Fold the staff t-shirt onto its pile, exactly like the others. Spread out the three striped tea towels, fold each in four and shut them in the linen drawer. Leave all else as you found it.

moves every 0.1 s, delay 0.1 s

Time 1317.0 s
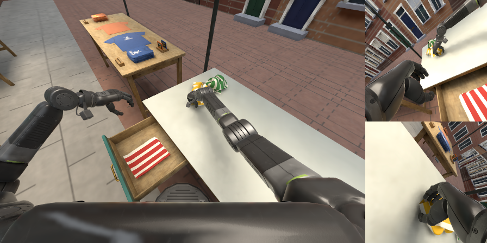C554 R518658403516597517442496581041t514518624i521573625m504573625r487574622l472577610e551597304 L431609346518596519433526431046t515484624i521423625m504423625r487422622l472420609e374590255 E500554

Rt501504500i500496500r500495500l500496500
Rt501505500i500496500m500496500r500495500l500496500
Rt501505500i500496500m500495500r500495500l500496500
Rt501505500i500496500r500495500l500495500
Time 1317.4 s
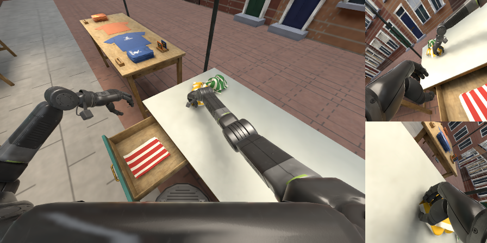C554 R517658403516597517442496581034t514519624i521569625m504569625r487568622l472573610e550597304 L431609347518596519433526431046t515484624i521423625m504423625r487422622l472420609e374590255 E500554

Rt501505500i500496500m500495500r500495500l500495500
Rt501506500i500496500m500495500r500495500l500494500
Rt501506500i500496500m500495500r500495500l500494500
Rt501506500i500496500m500495500r500495500l501494500
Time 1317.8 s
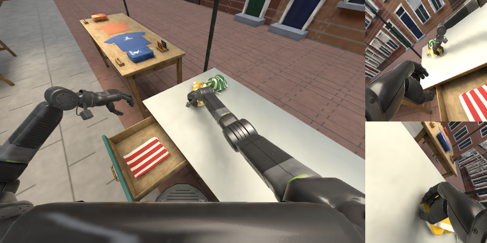C554 R517658403516597517442496581024t514524625i521563625m504562625r487561622l472565610e550597304 L431609347518596519433526431046t515484624i521423625m504423625r487422622l472420609e374590255 E500554

Rt501507500i500496500m500495500r500495500l501494500
Rt501507500i500496500m500495500r500495500l500494500
Rt501507500i500496500m500495500r500495500l500494500
Rt501507499i500495500m500495500r500494500l500494500
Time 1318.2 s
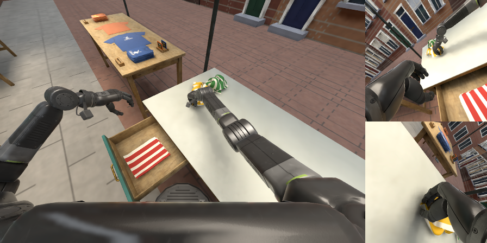C554 R517658403516597517442496581013t514530625i521558625m504556625r487555622l472557610e550597304 L431609347518596519433526431046t515484624i521423625m504423625r487422622l472420609e374590255 E500554

Rt501508499i500495500m500495500r500494500l500494500
Rt501507500i500495500m500495500r500494500l500494499
Rt501505500i500494500m500495500l500495499
Rt501506500i500494500m500495500
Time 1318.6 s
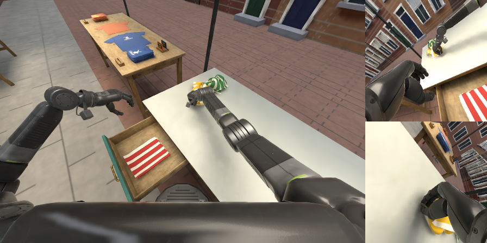C554 R517658403516597517442495581002t515536625i521554626m504551626r487549622l472551609e551597304 L431609346518596519433526431046t515484624i521423625m504423625r487422622l472420609e374590255 E500554

Rt500507499i500493498r500498499
Rt500506499i499496499m500498499
Rt502517494i498490496m501493496
Rt503528489i498484494m501490495
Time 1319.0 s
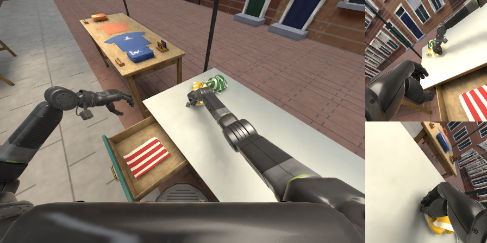C554 R517658403516597517442495581000t515536626i522552626m503550627r487547621l472549609e551597304 L431609346518596519433526431046t515484624i521423625m504423625r487422622l472420609e374589255 E500554

Rt505535483i498480491m501488493
hold
Rt504535483
Ri497481491
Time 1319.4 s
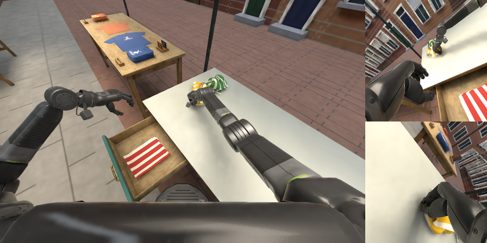C554 R517658403516597517442495581000t514537625i521550626m502550627r487547621l472549609e551597304 L431609346518596519433526431046t515484624i521423625m504423625r487422622l472420609e374590255 E500554

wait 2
R502496498
R502491496
R501485496t505532486i498482492m503489494
R500482496t503524491i498487495m503491496
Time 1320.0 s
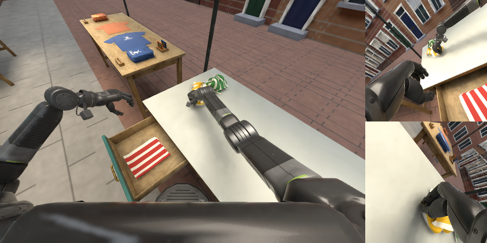C554 R518655402516597517442495581000t514537625i521551626m501550627r487547621l472549609e553599303 L431609346518596519433526431046t515484624i521423625m504423625r487422622l472420609e374589255 E500554

R500480496t503519494i499489496m503493497
R500480495
R500480495
R500481496
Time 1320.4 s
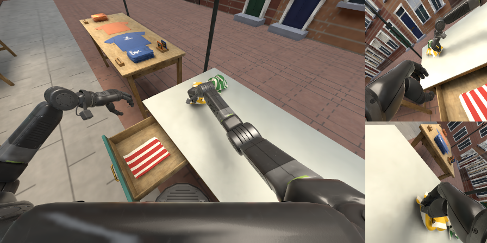C554 R517648401516597517442495581000t514537626i522550626m503551627r487547621l472549609e555600302 L431609346518596519433526431046t515484624i521423625m504423625r487422622l472420609e374589255 E500554

R500484496
R500488497t502520493
R501493498
hold
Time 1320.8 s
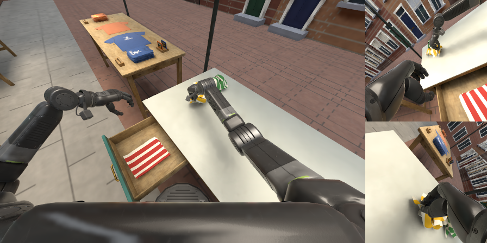C554 R517642400516597517442495581000t514537626i522550626m503551627r487547621l472549609e557600302 L431609346518596519433526431046t515484624i521423625m504423625r487422622l472420609e374589255 E500554

hold
hold
hold
R501490496501502502500
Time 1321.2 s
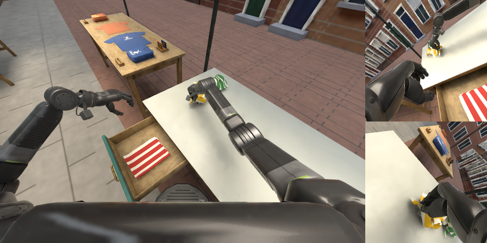C554 R517642400516597517442495581000t514537626i522550626m503551627r487547621l472549609e557600302 L431609346518596519433526431046t515484624i521423625m504423625r487422622l472420609e374589255 E500554

R502479494501504505500
R504470492502506507500
R505465490503507509500
R505463489503507509500t502521492i498489495m501491495e518503496
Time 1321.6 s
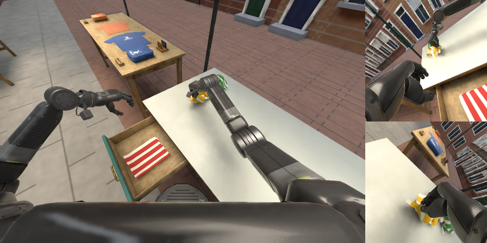C554 R517633397510598518448489585000t514537626i522550626m503551627r487547621l472549609e559602300 L431609346519596519433526431046t515484624i521423625m504423625r487422622l472420609e374589255 E500554

R504462490502507509500t503525491i498487495e524496500
R504464490502507509500t503528489i498486494m501490495e523494501
R504464489502507510500t504531487i498485493m502489494e515498498
R503464488502507510500t503523491i499488495m502491495e508500497
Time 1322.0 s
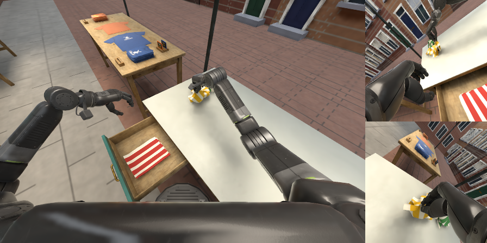C554 R518618393499598522459480589000t514537625i521550626m503551627r487547621l472549609e568602299 L431609346518596519433526431046t515484624i521423625m504423625r487422622l472420609e374589255 E500554

R503464488502508509500t503519493i499489496m501492496
R503465489503508510500
R504466489503509511500t502521492i498488495m501491495
R504466489503510512500t502520493i498490496m502492496
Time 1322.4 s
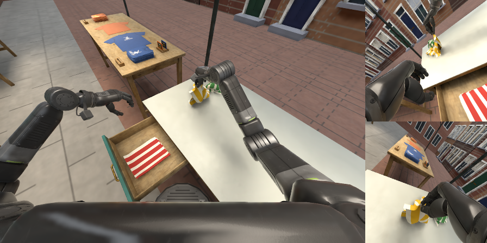C554 R519602389486595527475470592000t514537625i522550626m503551627r487547621l472549609e571603297 L431609346518596519433526431046t515484624i521423625m504423625r487422622l472420609e374590255 E500554

R503465488504510513500i498490496
R503467488504510513500e500504497
R503467487504511513500e506499500
R503468487504511513500e504499500
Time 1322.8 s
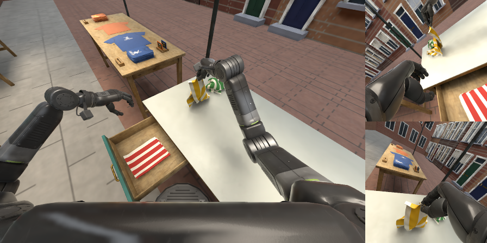C554 R519590385474590534493463593000t514537625i521551626m504551627r487547621l472549609e570605296 L431609346519596519433526431046t515484624i521423625m504423625r487422622l472420609e374589255 E500554

R503467487504510513500e498500500
R503469488503510513500e501497502
R502468488504511514500e502496504 L501499499
R502469487504511514500e496498504
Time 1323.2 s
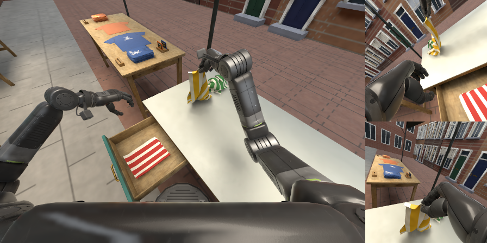C554 R520576380464582544515459590000t514537625i521551626m504551627r487547621l472549609e571604297 L431609347518596519433526431046t515484624i521423625m504423625r487422622l472420609e374590255 E500554

R502468487504510513500e495496505
R501468488504510513500e498491507
R501468488504511513500e502488509
R502469488503511513500e501487510
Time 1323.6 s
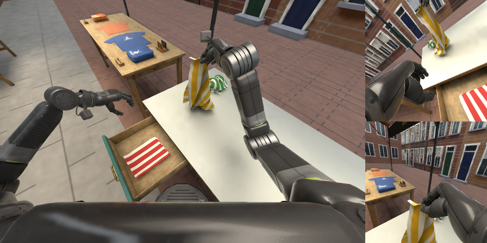C554 R520561375456570556539459582000t514537625i521551626m504551627r487547621l472549609e571601299 L431609347518596519433526431046t515484624i521423625m504423625r487422622l472420609e374589255 E500554

R501468488504510513500e500485511
R501469488504510513500e498484512
R501469488504510513500e498482513
R501468489504511514500e496480514
